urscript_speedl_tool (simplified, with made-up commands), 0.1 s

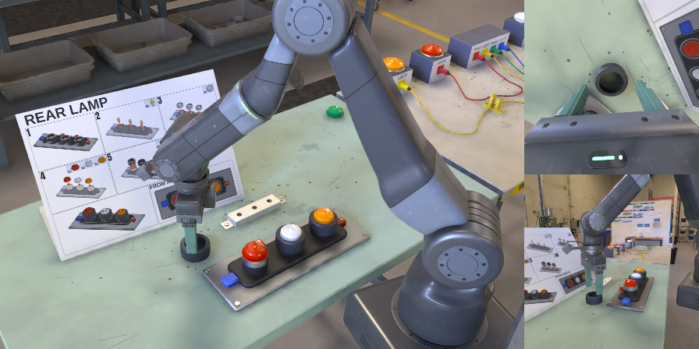R -117 785 854, 0 100 0, 2 0 100, 78. Base. Camera 1700, 1 60 80, 100 -2 0

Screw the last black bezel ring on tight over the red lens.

speedl(in_tool([-0.004, 0.001, 0.001, 0.00, 0.00, -1.86]), a=5)
rq_move(75)
set_base([0.000, 0.000, 0.00])
